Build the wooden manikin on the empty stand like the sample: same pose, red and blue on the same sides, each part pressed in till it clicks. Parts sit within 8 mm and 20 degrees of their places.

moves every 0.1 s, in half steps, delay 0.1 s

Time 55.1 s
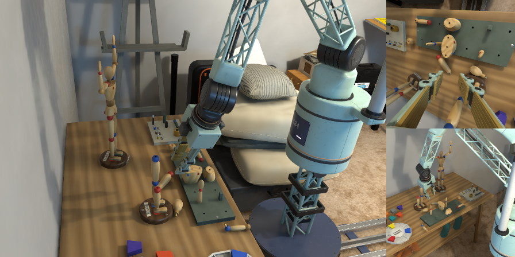C530 R500681499472592528530536412045e560496506

R492512548485470484500
R491516546484470485500
R488516546482470489500
R487520545481470491500
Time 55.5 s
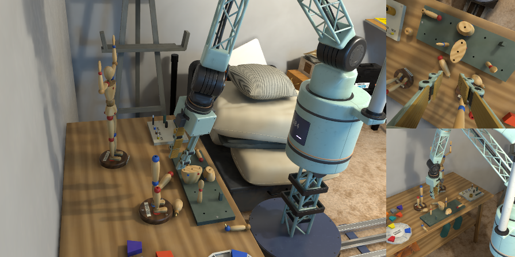C530 R498684510478597511553522418045e553492521

R485522543479470492500
R483524543479470495500
R484526539480472496500
R484532536480472499500
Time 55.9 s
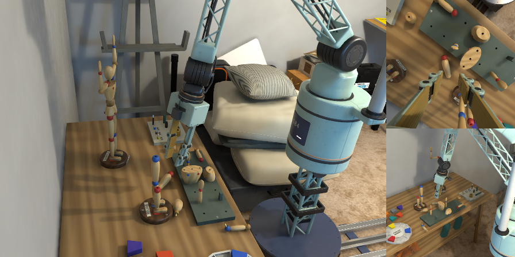C530 R494688519482598492572508431045e543492537

R482536533479470503500
R481540526479472506500
R482540519480474508500
R488538511483478505500
